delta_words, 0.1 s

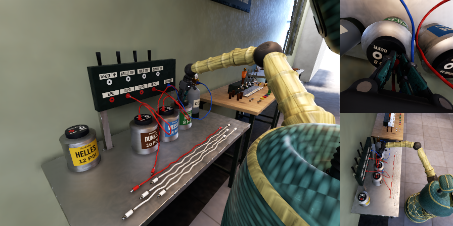R 87 392 1193, -24 95 19, -68 -3 -73, 14. Base. Camera 638, 0 39 92, 100 0 0

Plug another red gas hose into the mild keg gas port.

R right 2 down 20 away 1 tipnear 1 tipright 1 close 14 B500500500
